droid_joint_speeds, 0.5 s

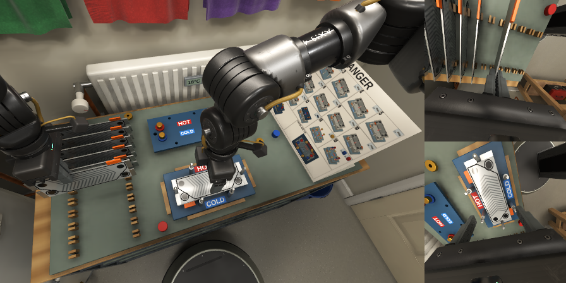R joints 93 6 -108 109 -70 -2 -71, 419 -34 155, -3 5 -100, -99 12 3, 88. L joints 100 33 -122 96 -67 14 61, 501 290 159, -16 0 -99, -99 1 16, 3. Torso joints 816. Base. Camera 268 73 638, 42 -25 -87, -32 -94 12

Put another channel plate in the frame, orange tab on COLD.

[-0.03, 0.21, 0.19, 0.07, 0.07, 0.09, 0.51, 0.20, -0.01, -0.06, 0.11, -0.14, -0.14, 0.53, 0.28, 1.00, 0.003, 0.000, 0.000, 0.000]
